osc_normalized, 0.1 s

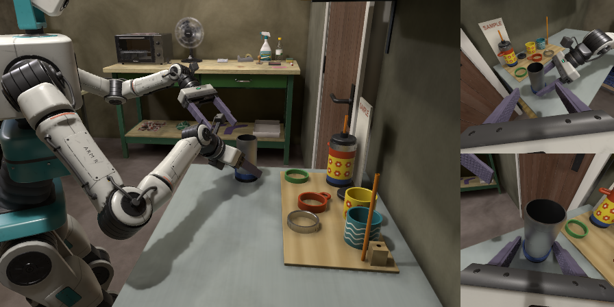R 581 -182 31, 74 25 -63, 32 -95 0, 86. L 550 -74 152, 23 -80 -56, -96 -28 0, 95. Camera 75 -1028 489, 43 82 -38, 88 -47 -1

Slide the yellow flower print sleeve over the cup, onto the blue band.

[-0.025, -0.007, 0.026, 0.000, 0.000, 0.000, -0.34, 0.000, 0.000, 0.000, 0.000, 0.000, 0.000, -0.48]
